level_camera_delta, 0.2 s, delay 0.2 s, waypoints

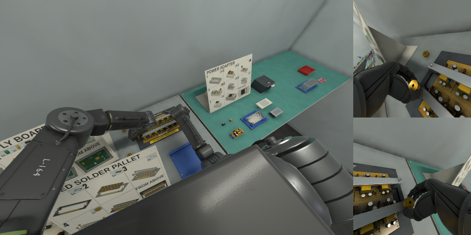R 35 649 447, 0 100 0, 37 0 93, 24, tips 14 21 104, 20 58 105, 5 57 105, -8 35 47, -18 35 43. L -234 649 305, 0 100 0, 99 0 17, 21, tips 13 -22 104, 20 -56 105, 5 -56 105, -8 -34 54, -18 -33 48. Base. Camera 1499, 0 83 56, 100 0 0

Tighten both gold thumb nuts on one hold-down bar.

R502499498500390500510t499495500i500503500m500505500r500499507l500498504 L502500498500586499485t501488497i500505499m500504499r500500497l500500498 B500500500
